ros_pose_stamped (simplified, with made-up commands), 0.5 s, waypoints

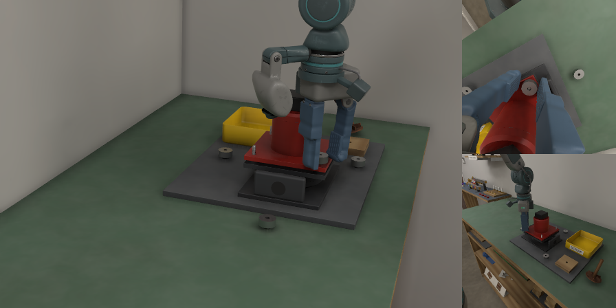R 516 157 87, 0 0 -100, 45 89 0, 34. Camera 40 1086 488, 53 -77 -36, -82 -58 4
pose: {position: {x: 0.5156, y: 0.1569, z: 0.0865}, orientation: {x: -0.230, y: -0.973, z: 0.000, w: 0.001}}
gripper: {position: 0.0338}

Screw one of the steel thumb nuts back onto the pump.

pose: {position: {x: 0.5024, y: 0.1528, z: 0.0861}, orientation: {x: 0.197, y: -0.980, z: 0.000, w: 0.000}}
